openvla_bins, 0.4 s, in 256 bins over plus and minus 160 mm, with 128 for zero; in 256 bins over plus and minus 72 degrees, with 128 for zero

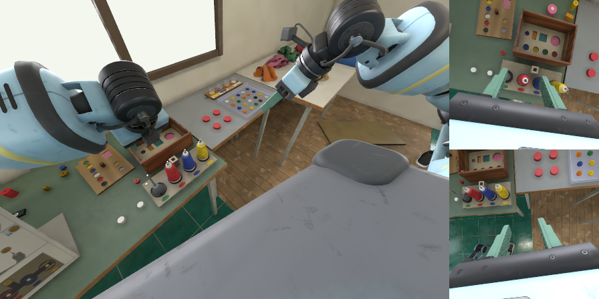R 131 -137 430, -40 33 85, 58 -63 52, 52. L -222 -28 422, -37 29 88, 68 -56 47, 60. Base. Head -30 50. Camera 1362, 0 -64 -77

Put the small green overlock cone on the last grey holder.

128 128 128 128 128 128 120 68 155 92 128 123 123 140 128 128 128 128 128
